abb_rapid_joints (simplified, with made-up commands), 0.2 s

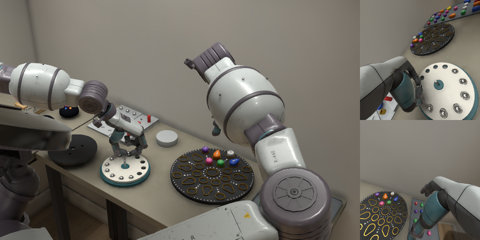R joints 145 28 -88 99 73 -86 72, 791 27 279, 0 0 -100, 100 0 0, 119, tips 21 -14 152, 30 130 154, 6 130 155. L joints -14 99 43 125 77 -50 25, 628 365 26, -7 2 -100, -93 37 7, 1, tips 24 -42 133, 27 -73 136, 9 -54 84. Torso joints 280. Camera 20 -719 962, 51 67 -54, 80 -60 2
T_ROB_R: MoveAbsJ [144.9,27.6,-88.0,99.1,73.1,-86.3,71.8], v10, fine, tool0;
T_ROB_R: g_MoveTo 119.0;
T_ROB_R: Set_thumb [21.3,-13.6,151.9];
T_ROB_R: Set_index [29.9,129.6,153.6];
T_ROB_R: Set_middle [5.7,130.3,154.5];
T_ROB_L: MoveAbsJ [-13.9,98.9,42.5,124.5,76.9,-49.7,25.4], v10, fine, tool0;
T_ROB_L: g_MoveTo 0.8;
T_ROB_L: Set_thumb [24.1,-42.4,133.4];
T_ROB_L: Set_index [26.7,-72.7,136.1];
T_ROB_L: Set_middle [8.8,-54.4,84.4];
Set_torso [280.4];

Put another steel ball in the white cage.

T_ROB_L: g_MoveTo 1.6;
T_ROB_L: Set_thumb [24.2,-41.7,133.1];
T_ROB_L: Set_index [26.8,-73.6,135.8];
T_ROB_L: Set_middle [8.8,-54.5,84.6];
